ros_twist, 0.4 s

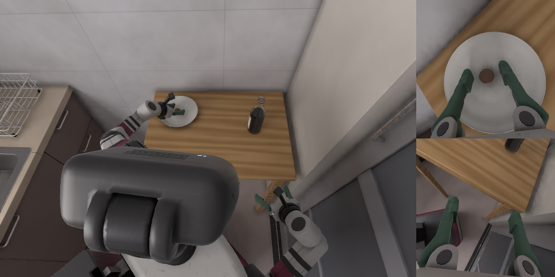R 385 -35 96, 32 63 -70, 89 -46 -1, 100. L 401 574 34, 70 12 -71, 16 -99 0, 52. Camera 78 -76 919, 31 40 -86, 74 -67 -5

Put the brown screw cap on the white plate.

right_twist: {linear: {x: 0.000, y: 0.000, z: 0.000}, angular: {x: 0.00, y: 0.00, z: 0.00}}
right_gripper: {position: 0.100}
left_twist: {linear: {x: -0.076, y: -0.011, z: 0.177}, angular: {x: 0.00, y: -0.01, z: -0.01}}
left_gripper: {position: 0.092}
